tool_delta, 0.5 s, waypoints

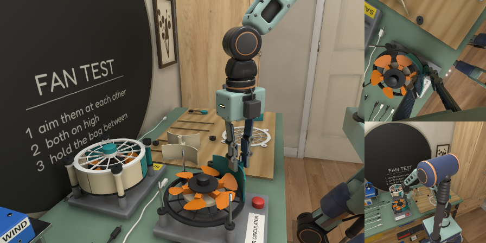R 123 312 521, 1 100 0, 90 -1 43, 23. Base. Camera 442, -2 36 93, 100 6 0

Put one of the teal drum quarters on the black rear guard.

R500500500500500500511
